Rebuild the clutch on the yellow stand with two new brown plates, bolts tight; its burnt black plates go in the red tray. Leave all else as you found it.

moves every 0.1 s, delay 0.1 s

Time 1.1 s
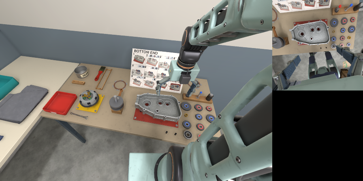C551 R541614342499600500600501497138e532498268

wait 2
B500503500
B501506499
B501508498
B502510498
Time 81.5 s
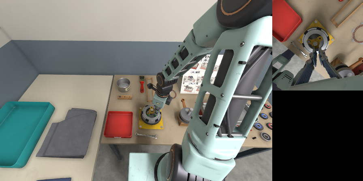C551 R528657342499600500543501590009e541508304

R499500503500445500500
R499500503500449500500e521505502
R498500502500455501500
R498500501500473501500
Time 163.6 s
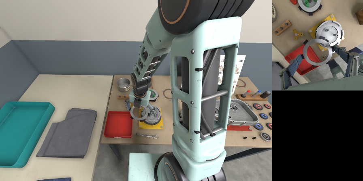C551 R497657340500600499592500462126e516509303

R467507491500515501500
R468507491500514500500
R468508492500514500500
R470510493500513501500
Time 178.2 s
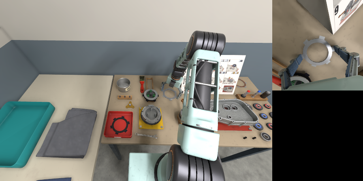C551 R563686399499600500581501441126e551550342

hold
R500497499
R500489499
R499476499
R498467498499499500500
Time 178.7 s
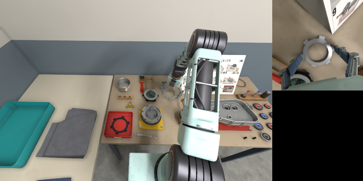C551 R563683398499600500581501442126e551549340

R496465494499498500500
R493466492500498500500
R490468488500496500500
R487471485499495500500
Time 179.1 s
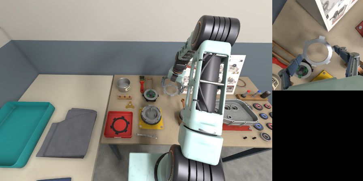C551 R561668395499600500583501444127e549538335

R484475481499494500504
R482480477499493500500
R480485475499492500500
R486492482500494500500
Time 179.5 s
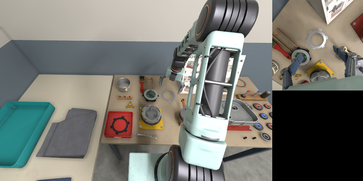C551 R553657385500600500589500454121e544524324

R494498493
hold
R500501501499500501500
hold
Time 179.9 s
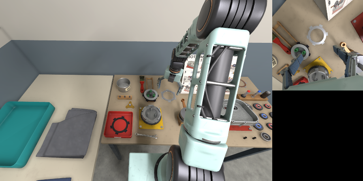C551 R551656383499600500590500456121e543522323

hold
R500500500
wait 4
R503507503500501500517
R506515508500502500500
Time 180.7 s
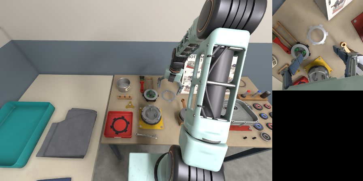C551 R551656384499600499590501456121e544524324

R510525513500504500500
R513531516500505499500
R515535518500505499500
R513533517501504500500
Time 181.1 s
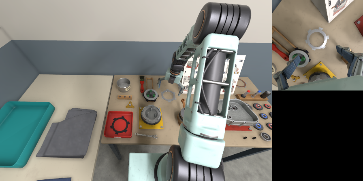C551 R555666388499600499587500451138e546531330

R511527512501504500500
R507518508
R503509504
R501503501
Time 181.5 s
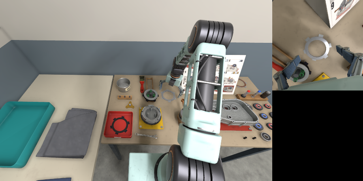C551 R560678394499600499585500447138e549542337

hold
hold
hold
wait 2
R500506501500501500494
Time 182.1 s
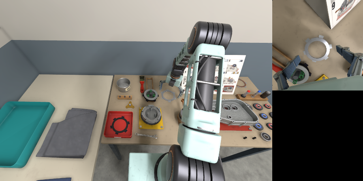C551 R560679394499600499585500447138e549542338

R500513501
R500516500
R500514500
R500511500
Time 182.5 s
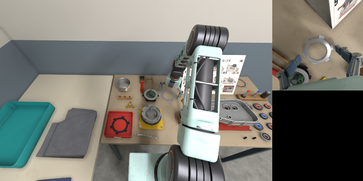C551 R560684394499600499584500446132e549547340

R500508501
R500504500
hold
hold
